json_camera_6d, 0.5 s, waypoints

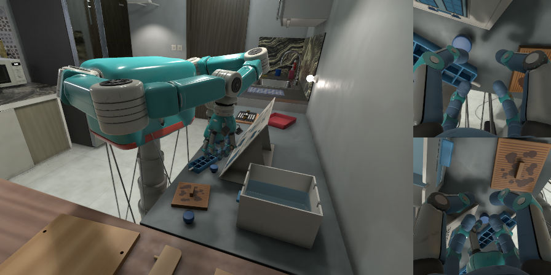R 45 44 660, -4 91 42, -70 -32 63, 28, tips 0 -21 123, 21 0 123, 0 21 123, -21 0 123. L 29 67 808, -4 90 43, 66 34 -67, 46, tips 0 30 123, 30 0 123, 0 -29 123, -29 0 123. Base. Camera 504, 4 -91 -42
{"right": {"position": [0.045, 0.044, 0.660], "rotation": [-0.709, 0.272, -0.651, -0.704, -0.323, 0.633], "gripper": 0.028, "thumb": [0.000, -0.021, 0.123], "index": [0.021, 0.000, 0.123], "middle": [0.000, 0.021, 0.123], "ring": [-0.021, 0.000, 0.123]}, "left": {"position": [0.029, 0.067, 0.808], "rotation": [0.753, -0.256, 0.606, 0.657, 0.343, -0.671], "gripper": 0.046, "thumb": [0.000, 0.030, 0.123], "index": [0.030, 0.000, 0.123], "middle": [0.000, -0.029, 0.123], "ring": [-0.029, 0.000, 0.123]}, "base": [0.000, 0.000, 0.000]}

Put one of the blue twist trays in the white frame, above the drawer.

{"right": {"position": [0.046, 0.042, 0.661], "rotation": [-0.709, 0.272, -0.651, -0.705, -0.322, 0.632], "gripper": 0.028, "thumb": [0.000, -0.021, 0.123], "index": [0.022, 0.000, 0.123], "middle": [0.000, 0.021, 0.123], "ring": [-0.020, 0.000, 0.123]}, "left": {"position": [0.029, 0.066, 0.809], "rotation": [0.753, -0.256, 0.606, 0.657, 0.343, -0.671], "gripper": 0.046, "thumb": [0.000, 0.030, 0.123], "index": [0.030, 0.000, 0.123], "middle": [0.000, -0.029, 0.123], "ring": [-0.029, 0.000, 0.123]}, "base": [-0.024, -0.015, 0.262]}
